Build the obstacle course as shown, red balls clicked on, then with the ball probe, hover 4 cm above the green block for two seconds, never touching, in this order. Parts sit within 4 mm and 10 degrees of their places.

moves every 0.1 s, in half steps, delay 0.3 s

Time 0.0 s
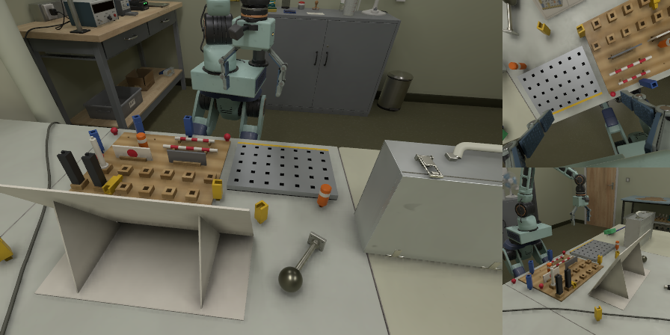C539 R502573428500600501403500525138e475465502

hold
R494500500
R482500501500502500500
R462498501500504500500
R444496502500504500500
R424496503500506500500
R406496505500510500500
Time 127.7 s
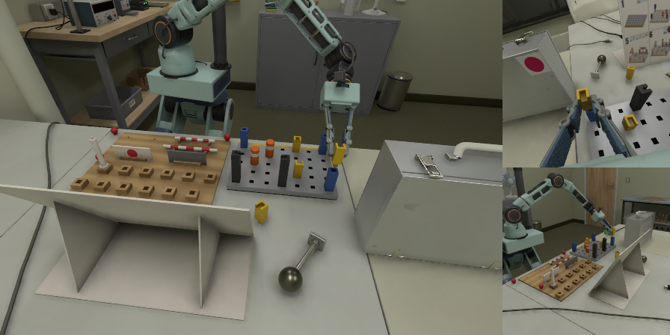C539 R559597394491561421401500511022e498504474

hold
R500502498
R500508498
R498512496
R498512498
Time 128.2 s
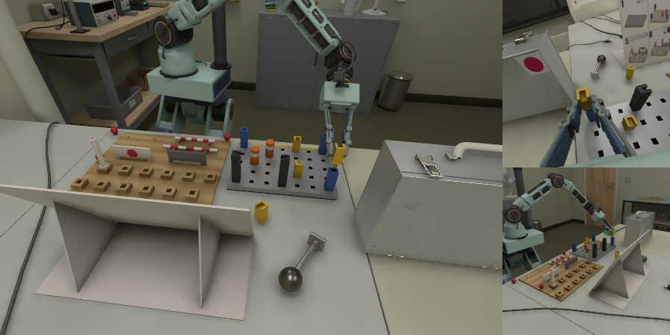C539 R559597394491561421401500511022e497504474

R500510500
R500510500
R500510500
R500512500502498498500
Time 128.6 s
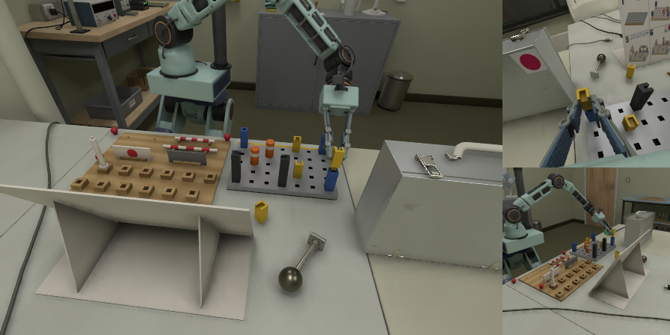C539 R559599393491561421401500511022e498505474

R500512500
R500510500500500500500
R500510500
R500512500
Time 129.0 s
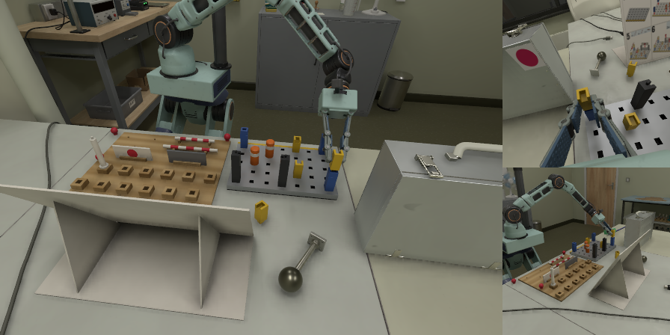C539 R559602393492561421401500510022e499506474

R500512500
hold
R500502500500500500500
hold
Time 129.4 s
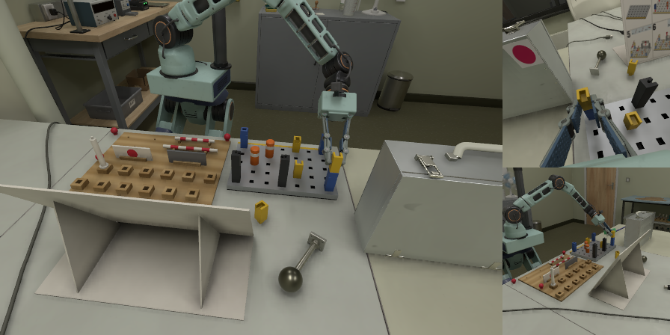C539 R559604393492561421401500510022e499507473

hold
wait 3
R500502500502500500515
R500502500502500500511
hold
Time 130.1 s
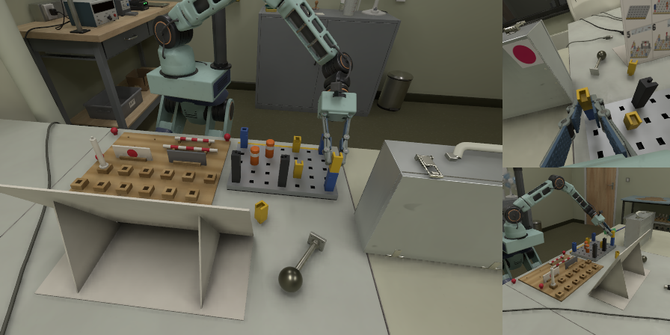C539 R559604393492561421401500510022e499508474

hold
R500498500
R500492500
R500480500
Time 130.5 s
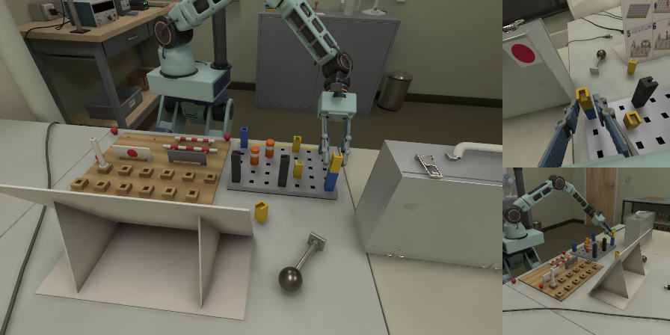C539 R559604393492562422401500511034e499508473

R500462500
R498442500
R481442487506494500500
R456462469518484501500
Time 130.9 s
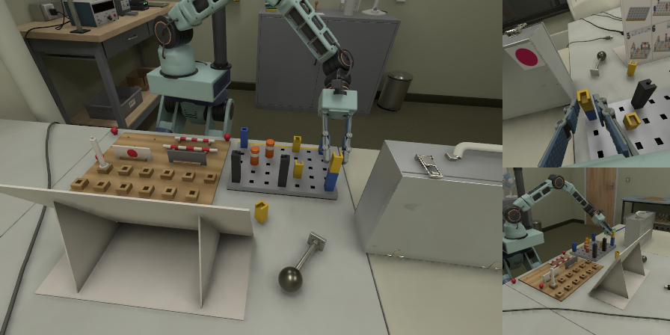C539 R559601393492561422401500510034e499506474

R439482458526478500500
R441494462528476500503
R448500468528474502503
R452502467528474504507
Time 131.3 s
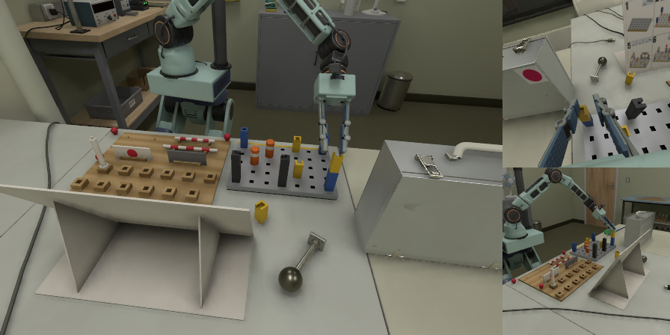C539 R553591389498568427400500503034e490497472

R452500467528476504500
R454502469528476506508
R456502471528474506500
R456502471529474508500
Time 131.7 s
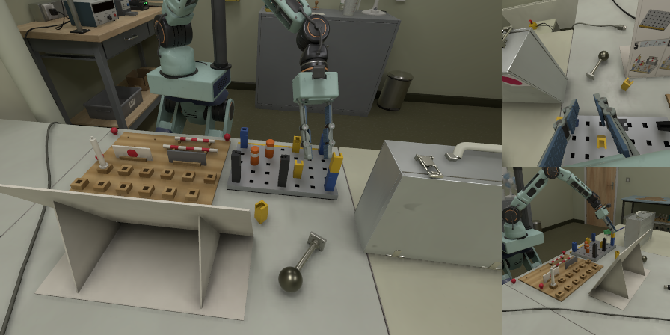C539 R542591382509582443401499484039e473488463

R456500471527474510500
R456502471527474510500
R454504471525474512500
R452502469525474514500
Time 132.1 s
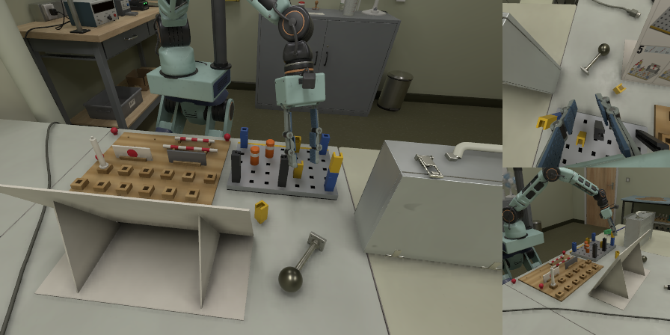C539 R532591376513592463406500465045e459491450

R450502467523476514500
R443504464523476516500
R445516466521478517500
R454534471517480513500
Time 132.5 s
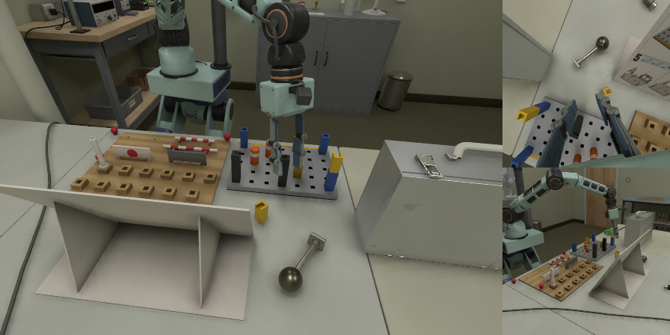C539 R523591370511598482413500450045e452500440

R471548480509488509500
R487552491
R498546498
R500534500
